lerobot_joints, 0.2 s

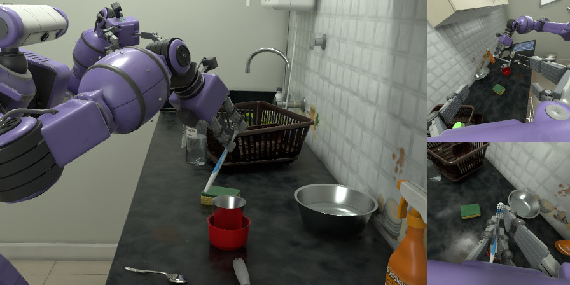R joints 93 85 -34 119 -92 63 16, 634 -116 241, 54 49 -68, 69 -72 3, 8. L joints 15 72 73 123 -44 75 -25, 396 279 385, 48 -84 -27, -88 -46 -12, 128. Torso joints 330. Camera 548 -1109 505, 5 96 -28, 100 -4 3
{"right_j1.pos": 92.8, "right_j2.pos": 84.6, "right_j3.pos": -33.7, "right_j4.pos": 118.9, "right_j5.pos": -91.7, "right_j6.pos": 63.4, "right_j7.pos": 16.5, "right_grip.pos": 6, "left_j1.pos": 15.0, "left_j2.pos": 72.3, "left_j3.pos": 73.3, "left_j4.pos": 123.2, "left_j5.pos": -44.5, "left_j6.pos": 74.8, "left_j7.pos": -25.2, "left_grip.pos": 100, "t1.pos": 330.3}

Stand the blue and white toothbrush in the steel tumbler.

{"right_j1.pos": 87.8, "right_j2.pos": 87.7, "right_j3.pos": -31.7, "right_j4.pos": 122.4, "right_j5.pos": -99.9, "right_j6.pos": 54.9, "right_j7.pos": 25.1, "right_grip.pos": 0, "left_j1.pos": 15.0, "left_j2.pos": 72.3, "left_j3.pos": 73.3, "left_j4.pos": 123.2, "left_j5.pos": -44.5, "left_j6.pos": 74.8, "left_j7.pos": -25.1, "left_grip.pos": 100, "t1.pos": 330.3}
